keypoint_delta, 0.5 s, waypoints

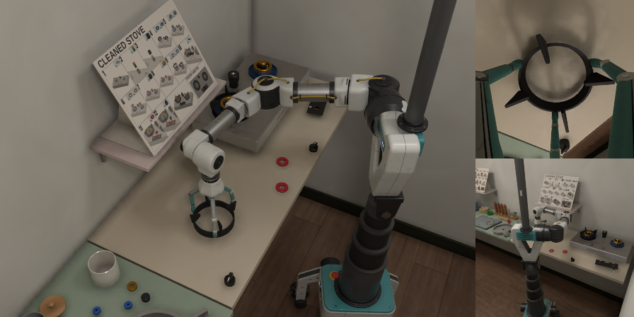R -89 1400 1122, 0 100 0, 92 0 -40, 139, tips 0 -74 199, 67 40 200, -65 38 200. Base. Camera 1434, 0 70 71, 100 0 0

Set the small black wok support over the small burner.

R503465513514500495487500506t500537500i449470498m551471497 B500500500
